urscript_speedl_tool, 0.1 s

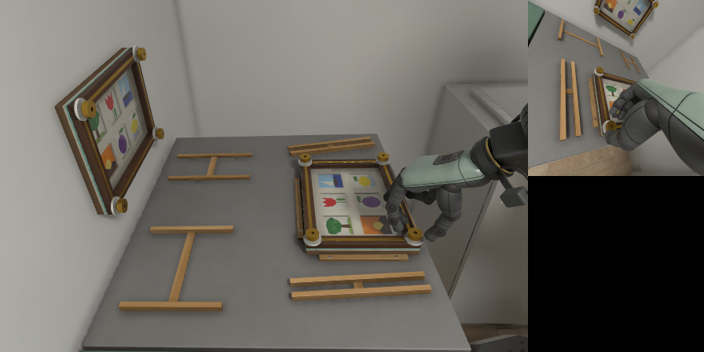R 248 462 480, -1 100 2, -79 -2 62, 34, tips 19 30 148, 31 82 150, 8 83 150, -13 48 80. Base. Camera 1306, -2 58 81, 100 4 0

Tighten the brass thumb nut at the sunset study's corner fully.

speedl(in_tool([0.000, 0.000, 0.000, -0.01, 0.05, -1.24]), a=5)
rq_move(180)
set_thumb([0.000, 0.000, 0.000])
set_index([0.000, 0.000, 0.000])
set_middle([0.000, 0.000, 0.000])
set_ring([0.000, 0.000, 0.000])
set_base([0.000, 0.000, 0.00])
